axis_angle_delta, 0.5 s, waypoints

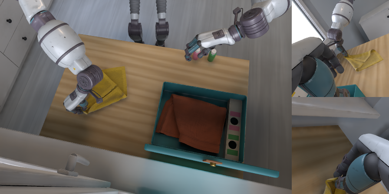R 856 -324 821, 0 0 -100, 39 -92 0, 0, tips 18 47 154, 30 64 155, 7 66 154. L 683 213 1026, 10 -36 -93, -21 90 -38, 39, tips 21 -28 153, 30 -88 154, 6 -88 154. Camera 1217 38 1873, -37 -4 -93, 0 100 -4

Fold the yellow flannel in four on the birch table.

right position: 1.0 -0.9 -2.3; rotation: -0.36 -0.55 -0.75 0.7; thumb: 0.8 3.7 -1.6; index: -0.1 -2.5 -1.2; middle: 0.0 -1.2 -0.6
left gripper: 3.9; thumb: -0.1 0.0 0.0; index: 0.0 0.0 0.0; middle: 0.0 0.0 0.0
